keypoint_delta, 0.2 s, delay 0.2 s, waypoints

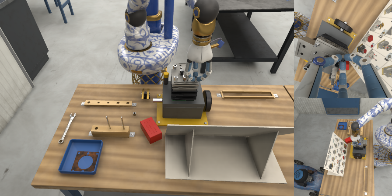R 167 477 594, 1 100 0, -6 0 -100, 8, tips 0 -12 145, 11 6 146, -10 5 146. Base. Camera 1450, -3 70 71, 100 4 0

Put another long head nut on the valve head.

R500501501500500506500499491t500496499i503501500m497502500 B500500500
